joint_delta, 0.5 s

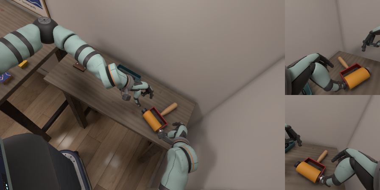R joints 64 37 -34 84 83 -76 63, 627 -68 924, -13 48 -87, 98 20 -4, 33, tips 12 8 105, 13 71 105, 5 37 61. L joints 75 54 -64 106 60 -68 118, 596 78 923, 13 -48 -87, -98 -20 -4, 32, tips 13 -9 104, 13 -70 105, 5 -37 61. Torso joints 202. Base. Camera 348 -158 1616, 32 34 -89, 89 -44 15

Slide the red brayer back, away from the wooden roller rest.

R518517510528512484524502t500498500i500501500m500500500 L550517498496583485488503t500502500i500499500m500500501 B500500500
